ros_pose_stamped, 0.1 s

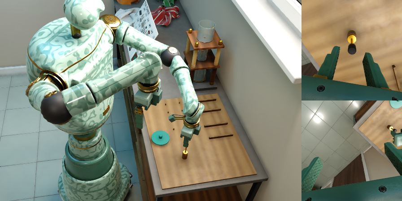R 430 -180 497, 1 0 -100, 0 100 0, 110. L 538 51 139, 0 0 -100, 2 100 0, 42. Base. Camera 726 -887 1314, -27 66 -70, 92 40 3
right_pose: {position: {x: 0.4295, y: -0.1801, z: 0.4968}, orientation: {x: 0.000, y: 1.000, z: -0.002, w: 0.005}}
right_gripper: {position: 0.1100}
left_pose: {position: {x: 0.5378, y: 0.0510, z: 0.1393}, orientation: {x: -0.008, y: -1.000, z: -0.001, w: 0.002}}
left_gripper: {position: 0.0421}
base: {forward: 0.0000, left: 0.0000, turn_left: 0.000}

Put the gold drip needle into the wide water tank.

right_pose: {position: {x: 0.4296, y: -0.1802, z: 0.4968}, orientation: {x: 0.000, y: 1.000, z: -0.002, w: 0.005}}
left_pose: {position: {x: 0.5370, y: 0.0512, z: 0.1191}, orientation: {x: -0.011, y: -1.000, z: 0.002, w: -0.001}}
base: {forward: 0.0001, left: 0.0000, turn_left: 0.001}
